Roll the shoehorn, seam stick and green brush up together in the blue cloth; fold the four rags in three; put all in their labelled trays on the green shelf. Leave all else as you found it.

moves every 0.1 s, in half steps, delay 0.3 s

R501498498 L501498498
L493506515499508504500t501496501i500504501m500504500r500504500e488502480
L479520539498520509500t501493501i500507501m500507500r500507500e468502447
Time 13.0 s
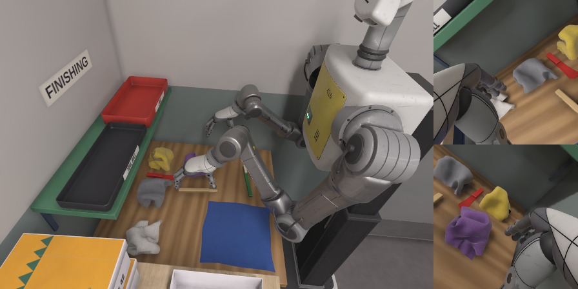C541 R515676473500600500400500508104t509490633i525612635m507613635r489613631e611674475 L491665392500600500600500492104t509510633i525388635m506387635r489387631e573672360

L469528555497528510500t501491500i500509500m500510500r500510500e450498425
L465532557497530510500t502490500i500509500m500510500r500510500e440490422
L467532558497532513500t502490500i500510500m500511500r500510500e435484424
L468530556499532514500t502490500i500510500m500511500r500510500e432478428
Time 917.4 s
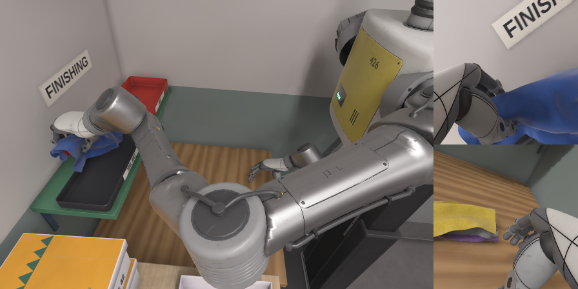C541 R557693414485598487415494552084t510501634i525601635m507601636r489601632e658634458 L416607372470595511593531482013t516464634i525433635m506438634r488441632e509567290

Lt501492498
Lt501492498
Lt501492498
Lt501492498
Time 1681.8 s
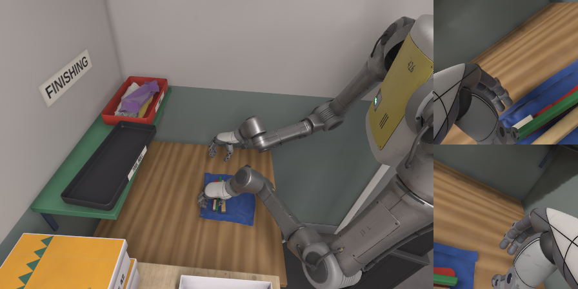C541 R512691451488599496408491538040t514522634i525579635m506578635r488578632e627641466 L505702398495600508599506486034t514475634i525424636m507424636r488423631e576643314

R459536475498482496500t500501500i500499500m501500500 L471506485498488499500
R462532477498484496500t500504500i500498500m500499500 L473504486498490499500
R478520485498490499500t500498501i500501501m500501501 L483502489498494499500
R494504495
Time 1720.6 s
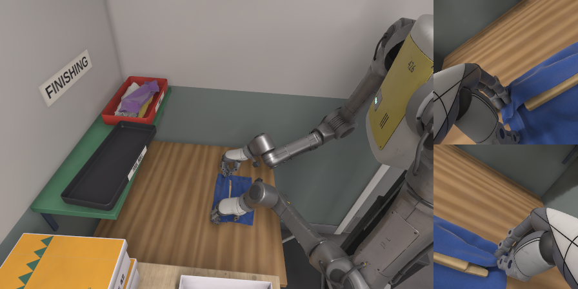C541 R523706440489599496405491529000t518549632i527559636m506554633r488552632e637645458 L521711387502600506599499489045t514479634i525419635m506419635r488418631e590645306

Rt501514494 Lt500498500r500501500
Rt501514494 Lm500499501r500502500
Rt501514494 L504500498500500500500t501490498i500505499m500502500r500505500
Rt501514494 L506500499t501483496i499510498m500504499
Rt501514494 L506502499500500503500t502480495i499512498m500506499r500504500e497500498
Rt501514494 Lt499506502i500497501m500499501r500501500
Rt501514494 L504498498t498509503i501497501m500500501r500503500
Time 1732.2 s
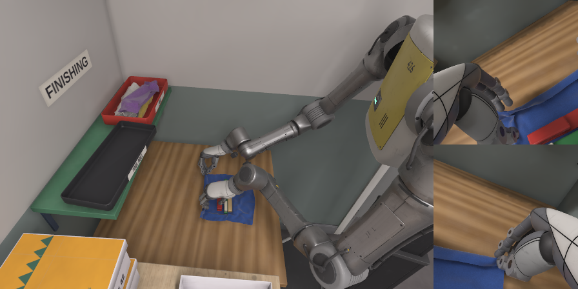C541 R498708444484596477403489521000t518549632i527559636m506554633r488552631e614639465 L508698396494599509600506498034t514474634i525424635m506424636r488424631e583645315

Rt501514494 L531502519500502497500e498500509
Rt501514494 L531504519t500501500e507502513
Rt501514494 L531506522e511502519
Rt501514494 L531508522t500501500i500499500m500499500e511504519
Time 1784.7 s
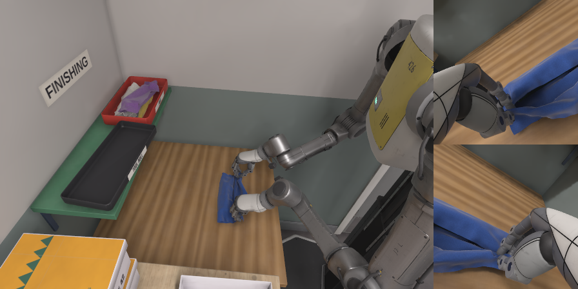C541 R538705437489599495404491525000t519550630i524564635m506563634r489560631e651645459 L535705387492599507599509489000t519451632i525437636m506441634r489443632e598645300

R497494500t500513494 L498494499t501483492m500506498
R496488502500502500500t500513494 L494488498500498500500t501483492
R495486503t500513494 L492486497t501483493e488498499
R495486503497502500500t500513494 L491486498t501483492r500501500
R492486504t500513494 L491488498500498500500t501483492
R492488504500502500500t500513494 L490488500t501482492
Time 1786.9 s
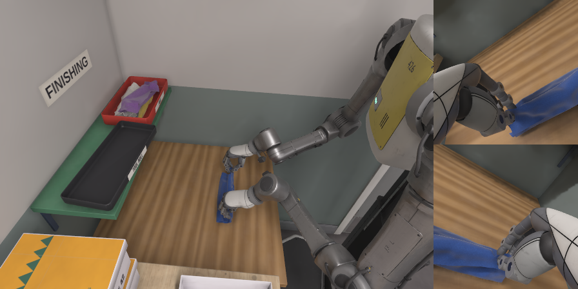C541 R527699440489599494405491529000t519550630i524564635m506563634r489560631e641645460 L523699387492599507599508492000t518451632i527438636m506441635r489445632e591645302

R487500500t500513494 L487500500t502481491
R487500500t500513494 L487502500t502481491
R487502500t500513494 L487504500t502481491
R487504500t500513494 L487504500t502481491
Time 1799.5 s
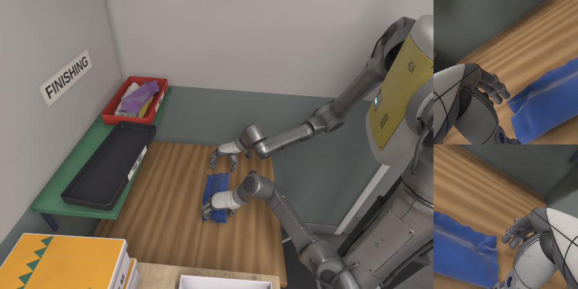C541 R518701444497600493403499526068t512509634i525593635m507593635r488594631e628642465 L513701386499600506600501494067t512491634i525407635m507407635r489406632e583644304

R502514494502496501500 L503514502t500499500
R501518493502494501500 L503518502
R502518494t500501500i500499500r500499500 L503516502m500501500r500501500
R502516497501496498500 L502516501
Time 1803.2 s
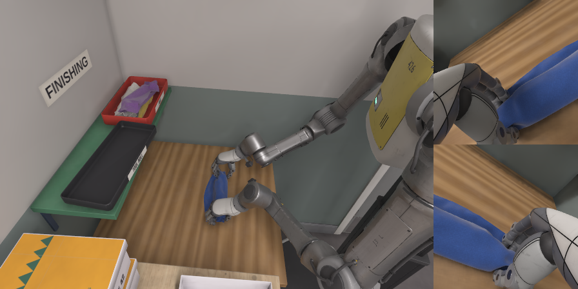C541 R518712442495600495402496520027t515530634i525573635m507574635r489572632e628643462 L514712387497600507600503494030t515474634i525427635m507428635r489427632e584644307

R503498500500500503500t500513495r500497500 L503498500500500503500i500504500m500504500
Rt500511496i499491498m500496500 Lt501496500i500504500m500504500r500504500
R502498501500500503500t500511496i499489497m500496500r500497500 L501500498500500503500i500504500m500504500r500504500
R500498500500500503500t500512495i499488496m500496500r500497500 L501500498500500503500t501495501i500505500m500504500r500504500
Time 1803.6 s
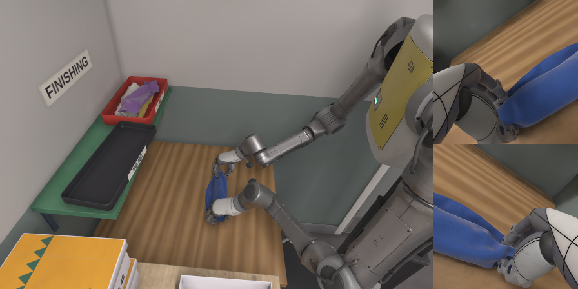C541 R518712442494600496402495520002t519548629i524565633m506566632r489568631e628643462 L514712387496600507600505494022t515470634i525432635m507432635r489432632e584644307

R501498498500500503500t500513494i499487496m500496499r500497500 L501498498500500503500m500504500r500504500
R501498498500500503500t500514494m500496499r500497500 L503500500500500503500t501495500i500505500m500504500r500504500
R503500500500500503500t500514494 Lt501493500i500506500m500505500r500506500
R503500500500500503500t501514494i498486495m500497499r500498500 L503500500500500503500t501493500i500507500m500506500r500506500
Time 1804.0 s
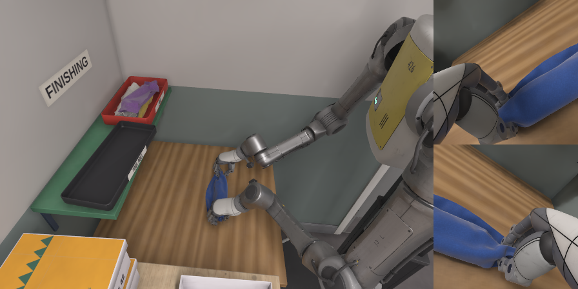C541 R518712442492600496402493520000t519548630i524565634m506563633r489565632e629643462 L514712387494600507600506494015t516467634i525436636m507436635r489436632e585644306

Rt501515494r500498500 Lt501493500i500508499m500506500r500506499
Rt501515494i498485495 L501502498t502491499i499509498m500506499r500506499
Rt501515494m500497500 Lt501492498i499506498m500504499
Rt501515493i498484494r500499500 Lt502482494i497512496m499505497
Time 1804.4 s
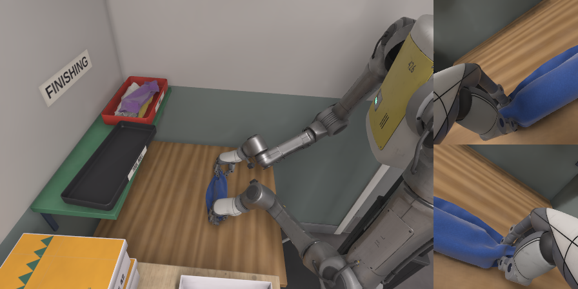C541 R518712442490599496402491520000t519549630i525565635m506560632r489561632e630643461 L514711387492599507599508494005t516463636i526440637m507443636r489443632e585644306

Rt501516493i497483494m500496499 Lt504471489i495517493m499508496
Rt501516493r500498500 Lt504466485i494521491m499510495
Rt501516493 Lt504467486
Rt501517492m500496498 Lt504467486
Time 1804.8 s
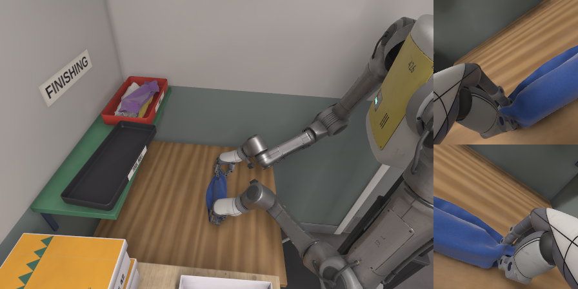C541 R518712442490599496402491520000t519550631i525565635m506559633r489560632e630643461 L514711387492599507599508494000t517460635i527443637m507446636r489448631e585644306

Rt501517492i498482493 Lt504468486
Rt501517492 Lt504468486
Rt501517492 Lt504468486
Rt501517492r500499500 Lt504468486
R500498500t501517492 L501500498t504468486
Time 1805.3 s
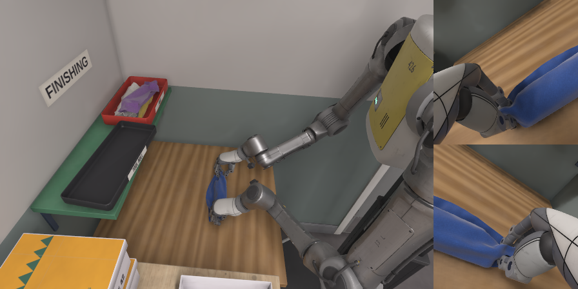C541 R518712442490599496402491520000t519550631i525565636m506559633r489558632e630643461 L514711387492599507599509494000t517459635i525443636m507445636r489448631e585644306

R500492500t501517492 L501494498t504468486
R502486501t501517492 L501488498t504468486
R503484500t501517492 L501486498t504468486
R503484500t501517492 L503484500t504468486
R501482498502500501500t501517492 L503484500t504468486
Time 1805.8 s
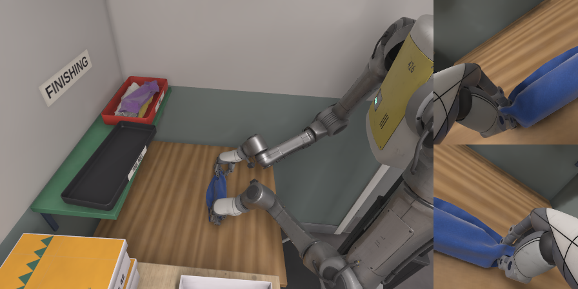C541 R518711442490599496402491520000t519550631i526565636m506559633r489557632e630643461 L514711387492599507599509494000t517459635i525443637m507445636r489448631e585644306

R501484498t501517492 L503484500t504468486
R501484498t501517492 L501484498t504468486
R501484498t501517492 L501482498t504468486
R503484500t501517492 L501484498t504468486
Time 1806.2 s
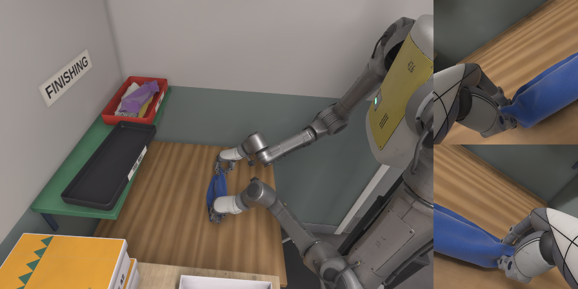C541 R518708442490599497403491520000t519550631i526565636m506559633r489557632e631643462 L514708387492599507599508494000t517459635i525443637m507445636r489448631e585644305

R503484500t501517492 L503484500t504468486
R500482500t501517492 L502484501t504468486
R500484500t501517492 L500484500t504468486e491498498
R502484501t501517492 L500484500t504468486e491498498
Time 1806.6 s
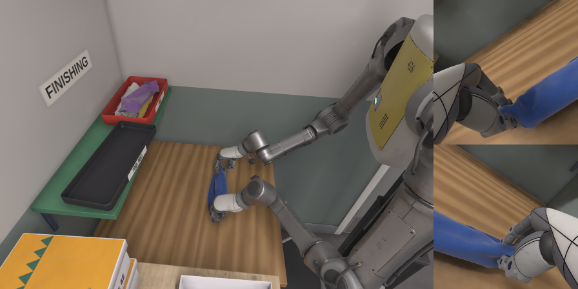C541 R518705442490599497403491520000t519550631i526565636m506559633r489557632e631643463 L514705387492599507599508494000t517459635i525443637m507445636r489448631e586644305

R503484500t501517492 L503484500t504468486e494498498
R503484500t501517492 L503484500t504468486
R501484498t501517492 L501482498t504468486
R503484500t501517492 L501482498t504468486
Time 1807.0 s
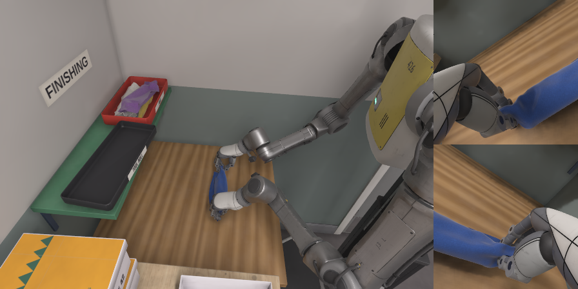C541 R518702442490599497403491520000t519550631i526565636m506559633r489557632e632643464 L514702387492599507599509494000t517459635i525443637m507445636r489448631e585644304

R501484498t501517492 L501486498t504468486
Rt501517492 Lt504468486
Rt501517492 Lt504468486
R503498500t501517492 L503498500t504468486
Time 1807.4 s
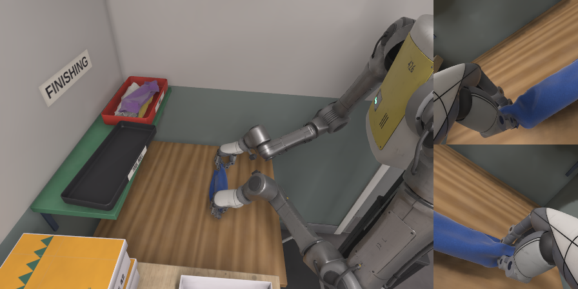C541 R518699442490599497403491520000t519550631i526565636m506559633r489557631e632643465 L514698387492599507599508494000t517459635i525443637m507445636r489448631e585644304

Rt501517492 Lt504468486
Rt501517492 Lt504468486
Rt501517492 Lt504468486
Rt501517492 Lt504468486
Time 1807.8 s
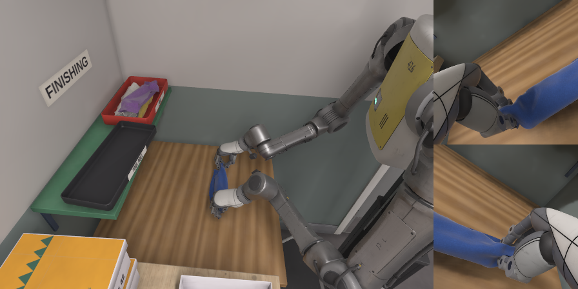C541 R518698442490599497403491520000t519550631i526565636m506559633r489557632e632642465 L514698387492599507599508494000t517459635i525443637m507445636r489448631e585644303

Rt501517492 Lt504468486
R503498500500500497500t501517492 L503498500498500499500t504468486
R511498499499502492500t501517492 L511498499499500492500t504468486
R518498499498502486500t501517492e490494513 L520498498498500486500t504468486
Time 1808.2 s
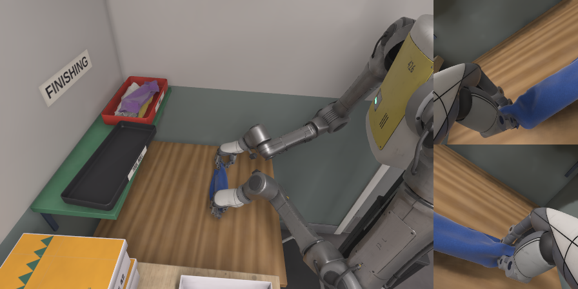C541 R518698442490599497403491520000t519550631i526565636m506559633r489557632e632642465 L514698387492599507599508494000t517459635i525443637m507445636r489448631e585644303

R522498497498502483500t501517492e489494514 L522498497498500483500t504468486
R522496497499502482500t501517492 L522496497498500483500t504468486
R521498499499502482500t501517492 L520498498499500482500t504468486
R520498498499502482500t501517492 L520498498499500482500t504468486
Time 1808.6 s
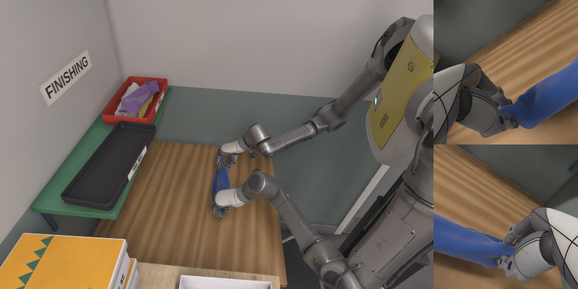C541 R520698442495600496402496521000t519550631i526565636m506559633r489557631e631642466 L516698387497600506600503494000t517459635i525443637m507445636r489448631e585644304

R517498498499504482500t501517492 L518498499498500483500t504468486
R515498497499504482500t501517492 L517498498498498483500t504468486
R515498497498502483500t501517492m500495499 L515498497499500482500t504468486
R514498498498502483500t501517492 L514498498499500482500t504468486
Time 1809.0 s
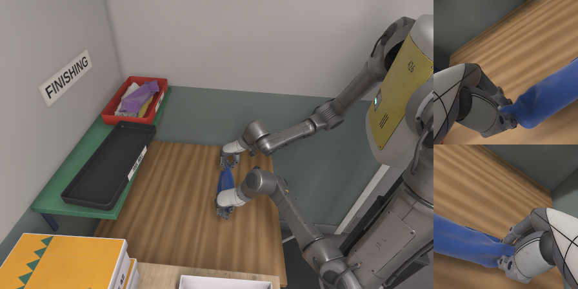C541 R525698442510599495403511523000t519550631i526565636m506559633r489557631e629641467 L521698386512599505599489494000t517459635i525443637m507445636r489448631e584644304

R513498500499502482500t501517492 L512500497498500483500t504468486
R511498499499502482500t501518492m500496498 L511500499498500483500t504468486
R508500499499502482500t501518492i497482494 L508498499498500483500t504468486e478496508
R507500498499502482500t501518492 L507498498498500480500t504468486
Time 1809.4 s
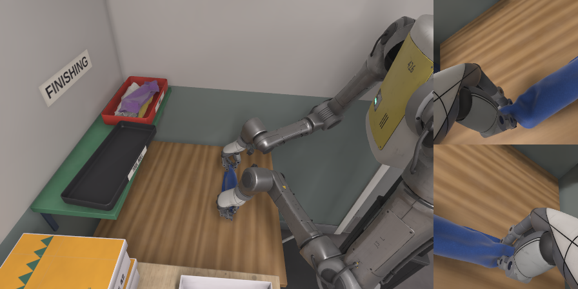C541 R529698441522597493406523525000t519549631i526565635m506558634r489557631e626641467 L525698386524597505597476494000t517459635i525443636m507445636r489448631e584644305

R506500499499502482500t501518491m499495497r500499500 L504500498498500480500t504468486
R504498498498502483500t502519491i496481493 L504500501499500482500t504468486
R503498500498504483500t502519491r500499500 L503500500498500483500t504468486
R503500500500502484500t502519491m500495498 L503500500498500486500t504468486
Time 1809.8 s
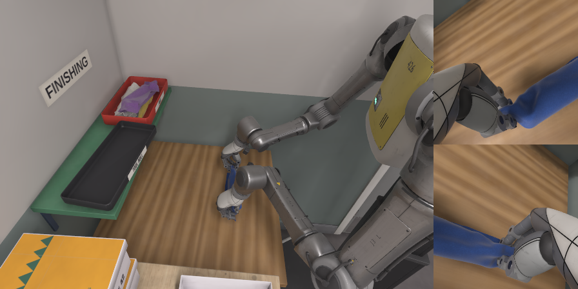C541 R531699441535593492410535526000t519549631i527564636m507558634r489557632e621640466 L527698386537593504593464495000t517459635i525443636m507445636r489448631e580643307

R500500500500500490500t502519491r500499500 L501500498499500492500t504468486
R500504500t502520491 L501502498499500494500t504468486
R500506500500500497500t502520491 L501506498t504468486
R501508498t502520491m500495498 L500508500500500497500t504468486
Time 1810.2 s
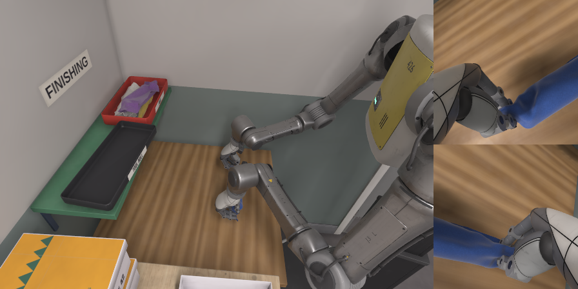C541 R532699441545589491415546527000t519549632i526564636m506558634r489556632e616639465 L527699386547588503588453495000t517459635i525443636m507445636r489448631e577643309

R500510500t502520490i496481492m500494497 L500510500t504468486
R500510500501500498500t502520490r500499500 L500512500t504468486
R497510500t502520490 L498512499501500498500t504468486
R497510500500500497500t502520490 L498510499500500497500t504468486
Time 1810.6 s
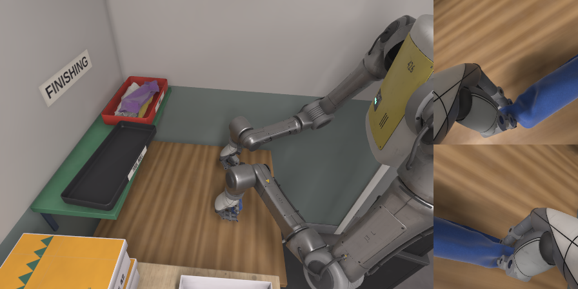C541 R531700441547588491416547527000t519549632i527564636m506558634r489555631e614639464 L527700386549587503587451495000t517459635i525443636m507445636r489448631e577643310

R500506500t502520490 L498506499t504468486
Rt502520490 Lt504468486
Rt502520490 Lt504468486
Rt502520490 L503496500t504468486
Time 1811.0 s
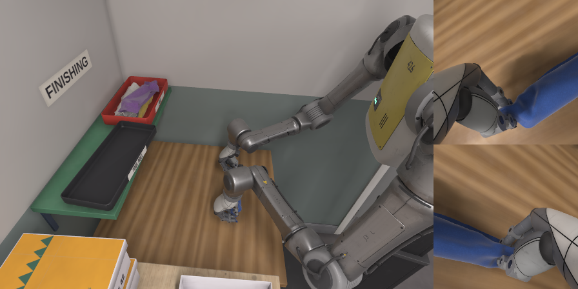C541 R531703441548587491417549527000t519549632i527564636m506558634r489555632e612638464 L527703385550586503586450495000t517459635i525443636m507445636r489448631e576643311

Rt502520490 Lt504468486
Rt502520490 Lt504468486
Rt502520490 Lt504468486
Rt502520490 Lt504468486
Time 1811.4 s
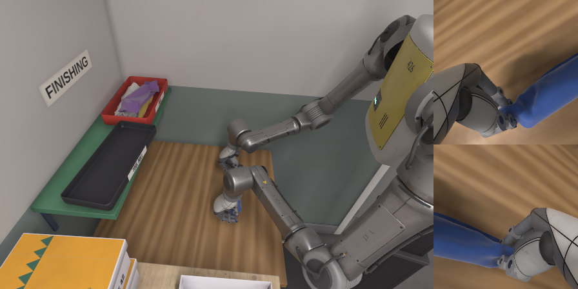C541 R531703441548587491417549527000t519549632i527564636m506558634r489554631e612638464 L527703386550586502586450496000t517459635i525443636m507445636r489448631e576643311

Rt502520490 Lt504468486
Rt502520490 Lt504468486
Rt502520490 Lt504468486
Rt502520490 Lt504468486
Rt502520490 Lt504468486
Rt502520490 Lt504468486
Rt502520490 Lt504468486
Rt502520490 Lt504468486
Rt502520490 Lt504468486
Rt502520490 Lt504468486
Rt502520490 Lt504468486
Rt502520490 Lt504468486
Rt502520490 Lt504468486
Rt502520490 Lt504468486
Rt502520490 Lt504468486
Rt502520490 Lt504468486
Rt502520490 Lt504468486
Rt502520490 Lt504468486
Rt502520490 Lt504468486
Rt502520490 Lt504468486
Rt502520490 Lt504468486
R501498498t502520490 Lt504468486
R497500500t502520490 L497502500t504468486
R493502499t502520490 L493504499t504468486
R492504501t502520490 L492504501t504468486
R492504501t502520490 L492504501t504468486
R492504501t502520490 L492504501t504468486
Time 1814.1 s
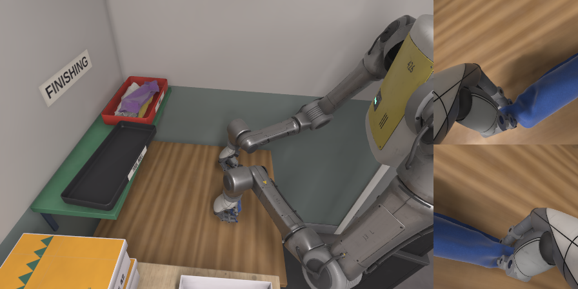C541 R531703441548587491417549527000t519549632i527564636m506558634r489554631e612638463 L526703386550586502586450496000t517459635i525443636m507445636r489448631e576643311

R490504500t502520490 L490504500t504468486
R492504501t502520490 L490504500t504468486
R492504501t502520490 L493504499t504468486
R492502501500500503500t502520490 L493504499502500501500t504468486
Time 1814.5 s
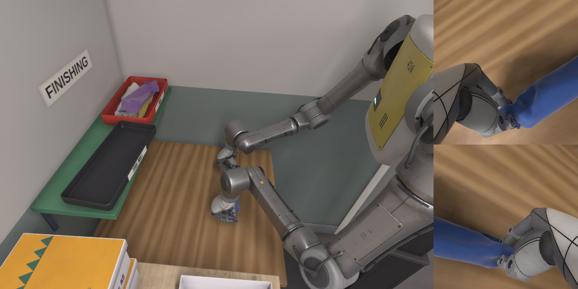C541 R529704441549587491417549527000t519549632i527564636m506558634r489554631e610638463 L524704386550586502586450496000t517459635i525443636m507445636r489448631e574643312

R492502501t502520490 L492502501t504468486
R492504501500500503500t502520490 L490502500500500503500t504468486
R490504500t502520490 L490504500t504468486
R490504500500500503500t502520490 L490504500500500503500t504468486
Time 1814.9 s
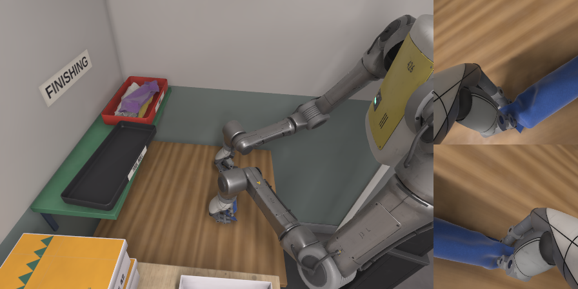C541 R526706442548587491417549527000t519549632i527564636m506558634r489554631e608637462 L522706386550586503586450495000t517459635i525443636m507445636r489448631e573642313

R490504500t502520490 L490504500500500503500t504468486
R492504501500500503500t502520490 L492504501t504468486
R492502501500500503500t502520490 L492502501500500503500t504468486
R494502501t502520490 L493502499t504468486
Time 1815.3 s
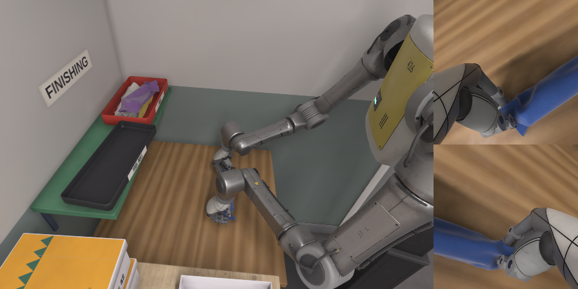C541 R524707442547588491416547528000t519549632i527564636m506558634r489554631e606637462 L520707386549587503587451495000t517459635i525443636m507445636r489448631e572642313

R493502499500500503500t502520490 L493504499500500503500t504468486
R493502499501500506500t502520490 L493504499501500506500t504468486
R494502501499500507500t502520490 L493502499499500507500t504468486
R494502501499500507500t502520490 L494500501499500507500t504468486
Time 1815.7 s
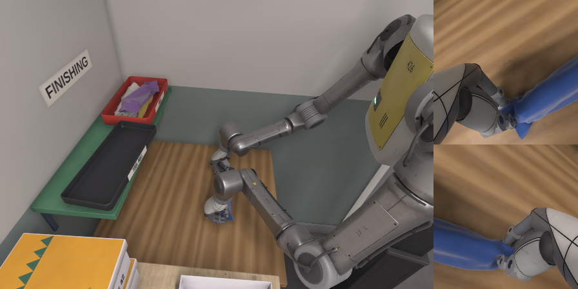C541 R521708442546588491416546528000t519549632i527564636m506558634r489554631e605636461 L517708386548588503588452495000t517459635i525443637m507445636r489448631e571642314

R496502502501500508500t502520490 L494500501501500508500t504468486
R494502501501500508500t502520490 L494502501501500508500t504468486
R494502501502500507500t502520490 L496502499502500507500t504468486
R494500501502500507500t502520490e498498506 L496502499501500506500t504468486
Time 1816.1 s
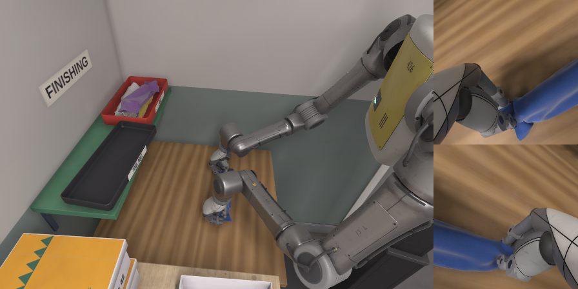C541 R520709442542590491414543528000t519550632i527564636m506558634r489554631e605636461 L515709386544590503590456495000t517459635i525443637m507445636r489448631e571642314

R497500500499500507500t502520490 L496502499499500507500t504468486
R499500502t502520490 Lt504468486
Rt502520490 Lt504468486
Rt502520490 Lt504468486
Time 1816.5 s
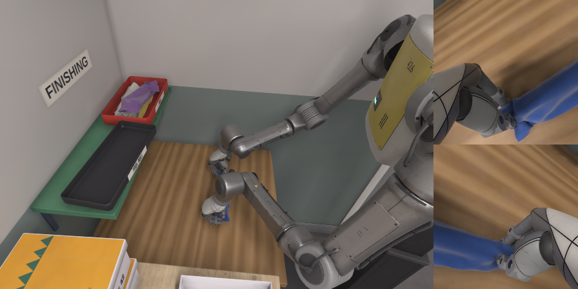C541 R518710442537592492412538528000t519550632i527564636m506558634r489554631e606637461 L514709386540592504592460495000t517458635i525443637m507445636r489448631e572642314

Rt502520490 Lt504468486
Rt502520490 Lt504468486
Rt502520490 Lt504468486
Rt502520490 Lt504468486
Rt502520490 Lt504468486
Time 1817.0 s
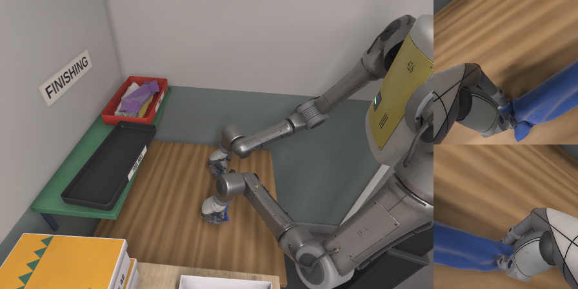C541 R517710442536593492411537528000t519550632i527564636m506558634r489554631e606637462 L513710387538593503593462495000t517458635i525443637m507445636r489448631e572642314

Rt502520490 Lt504468486
Rt502520490 Lt504468486
Rt502520490 Lt504468486
Rt502520490 Lt504468486
Rt502520490 Lt504468486
Rt502520490 Lt504468486
Rt502520490 Lt504468486
Rt502520490 Lt504468486
R501498498502500501500t501518492i495482493m500495498r500501500 Lt503471487i496518492m498508495
R503498500500500503500t500507497i496488496m500498499r500503500 L503498500502500501500t502483493i498510496m499502497r500496501
R503498500t498493501i498496498m500504500r500508500 L503498500500500503500t501494498i498502498m500498499r500494500
R502498501499498502500t498488502i499499499m500506501r500509500 L503498500500500503500t500503500i499493500m500493500r500491500
R501498498500496503500t498489502i499499499r500506500 L502498501500500503500t500500499i498499498m500496500r500495500
Rt498489502i500504500m500506501r500505500 L500498500500500503500t499504500i499497498m500494500r500494500
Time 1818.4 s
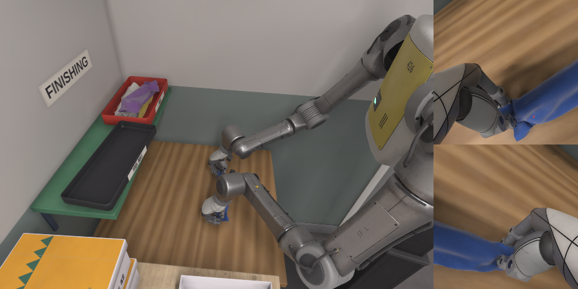C541 R517710442535593492411536528000t518549632i526564636m506558634r489557631e607637462 L513710387537593504593463495000t517458635i527443637m506444635r489446631e572642313

R503496500499498504500t499495501 L501498498500500503500t500502500i499500499m500498500r500498500
Rt499496500i500505500m500505500r500505500 L503496500500500503500t499505500i499495499m500496500r500495500
R503498500499498504500t500499499i500502500m500502500r500502500 L503496500500500503500i500497500
R503498500499498504500t499496500i500505500m500504500r500505500 L503498500501500506500t499505500i500494501m500494500r500494500
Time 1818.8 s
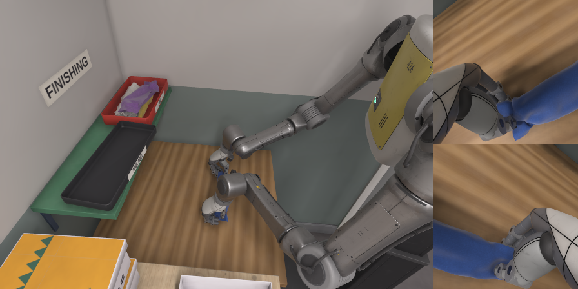C541 R517710442534594492410534526014t516535635i525565635m506565635r489565631e608637462 L513709387536593504593465495007t517461634i525438635m506438635r489438631e573642313

R504498501501500506500t500498500i500502500m500502500r500502500 L503498500501500508500t500502500i501498501m500497500r500497500
R504498501501500508500t499495500i500505500m500505500r500505500 L504498501501500508500t499504500i500496500m500495500r500495500
R504498498501500508500t500498500i500502500m500502500r500502500 L506498499501500508500t500502500i500498500m500498500r500498500
R504496498501500508500t499495500i500505500m500505500r500505500 L506498499501500508500t499505500i500495500m500495500r500495500
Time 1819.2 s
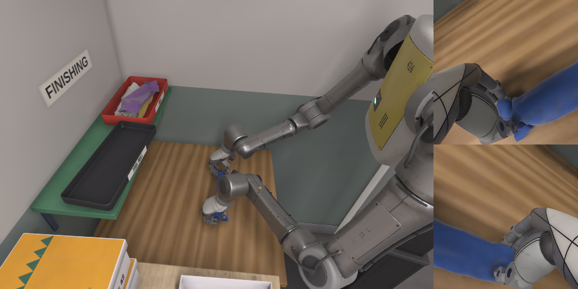C541 R517709442531595492409532525020t516532634i525568635m506569635r489569631e609637463 L513709387533594504594467495015t516465634i524434635m506434635r489434631e574642313

R504496498501500508500t500498500i500502500m500502500r500502500 L504496498501500508500t500502500i500498500m500498500r500498500
R506498499499500507500t499495500i500505500m500505500r500505500 L503498500499500507500t499505500i500495500m500496500r500495500e501498493
R504498501499500507500t500498500i500502500m500502500r500502500 L503498500499500507500t500502500i500498500m500498500r500498500
R503498500501500508500t499495500i500505500m500504500r500505500 L503498500501500508500t499505500i500495500m500495500r500496500
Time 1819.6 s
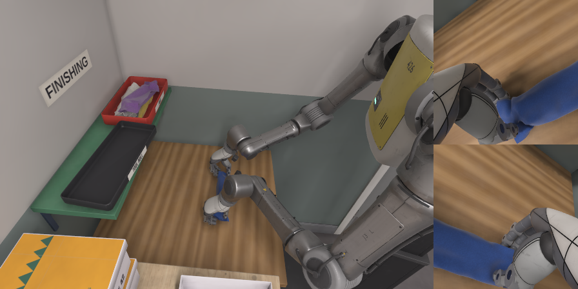C541 R518709442525597493407526525031t515527634i525574635m506574635r489575631e612639463 L514709387527596505596473494025t515470634i525429635m506428635r489428631e576643311

R504496498501500508500t500498500i500502500m500502500r500502500 L506496499501500508500t500502500i500498500m500498500r500499500
R506496499501500508500t499495500i500505500m500505500r500505500 L507496498501500508500t499505500i500496500m500496500r500496500
R506494499500500510500t500498500i500502500m500502500r500502500 L506494499501500508500t500502500i500498500m500498500r500498500
R506494499500500510500t499495500i500504500m500504500r500504500 L504494501503500510500t499505500i500495500m500495500r500495500
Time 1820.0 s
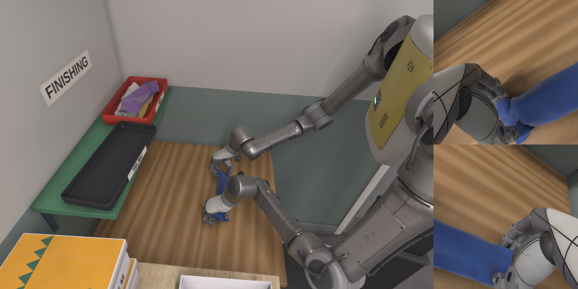C541 R518709442520598493405521525039t514523634i525579635m506578635r489579631e616639464 L514709387521598505598479494033t515474634i525424635m507424635r489424631e577643310

R506494499503500510500t500498500i500501500m500501500r500501500 L504494501503500510500t500502500i500498500m500498500r500498500
R504494501503500510500t499496500i500504500m500504500r500504500 L506492499500500510500t499505500i500496500m500496500r500495500
R504492498500500510500t500498500i500502500m500502500r500502500 L504490498500500510500t500502500i500499500m500498500r500498500
R506490499500500510500t499497500i500504500m500504500r500504500 L506490499500500510500t499505500i500496500m500495500r500495500
